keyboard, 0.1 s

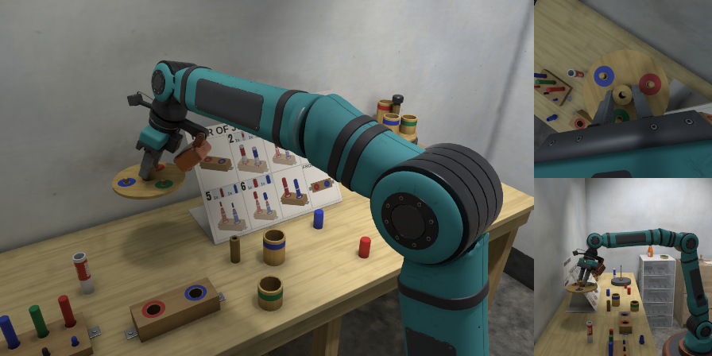R -267 446 843, -41 91 10, 24 0 97, 31. Camera 1483, 0 49 87, 100 0 0

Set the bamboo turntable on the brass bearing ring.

> d24 r9 w5 q1 x31
